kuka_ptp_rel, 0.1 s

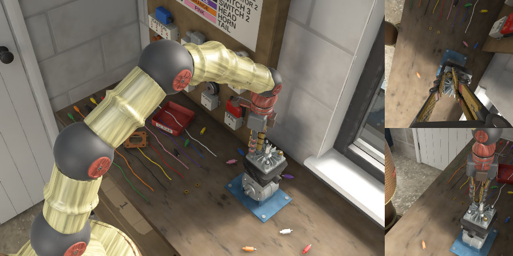R joints 30 26 27 76 1 50 66, 598 -325 259, 1 1 -100, 99 -12 1, 20. Torso joints 334. Base. Camera -320 -410 1306, 65 21 -73, 32 -95 2

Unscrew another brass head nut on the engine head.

PTP_REL {A1 -0.16, A2 -0.03, A3 0.00, A4 0.03, A5 -0.35, A6 -0.17, A7 13.10}
